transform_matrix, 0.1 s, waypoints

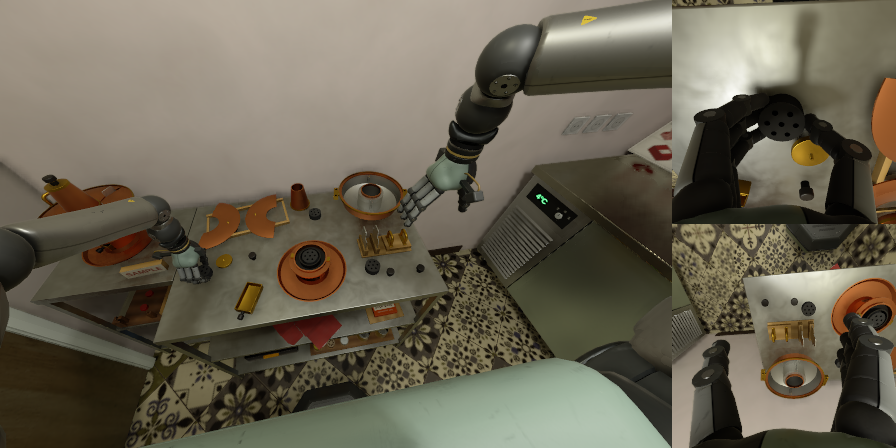R 466 -311 351, 0 0 -100, 0 100 0, 126, tips 0 -75 145, 23 74 147, 0 74 147, -23 74 147. L 609 385 25, 0 0 -100, 99 -11 0, 47, tips 0 31 144, 23 -25 145, 0 -34 147, -23 -27 146. Base. Head -10 48. Camera 133 -13 731, 65 -11 -75, -17 -99 0
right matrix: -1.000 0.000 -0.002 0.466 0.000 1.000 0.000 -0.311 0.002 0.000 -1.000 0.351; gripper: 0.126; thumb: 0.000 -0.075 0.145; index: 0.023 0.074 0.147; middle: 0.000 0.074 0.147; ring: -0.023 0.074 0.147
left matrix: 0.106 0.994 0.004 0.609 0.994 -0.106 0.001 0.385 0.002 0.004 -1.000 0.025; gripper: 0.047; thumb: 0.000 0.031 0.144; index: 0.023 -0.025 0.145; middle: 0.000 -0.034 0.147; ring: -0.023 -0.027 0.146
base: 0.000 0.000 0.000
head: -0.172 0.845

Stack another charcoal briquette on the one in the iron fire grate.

right matrix: -1.000 0.000 -0.001 0.466 0.000 1.000 0.000 -0.311 0.001 0.000 -1.000 0.351
left matrix: 0.107 0.994 0.008 0.609 0.994 -0.107 0.004 0.386 0.005 0.007 -1.000 0.025; gripper: 0.032; thumb: 0.000 0.020 0.141; index: 0.023 -0.023 0.145; middle: 0.000 -0.021 0.145; ring: -0.023 -0.022 0.146
base: 0.000 0.001 0.000
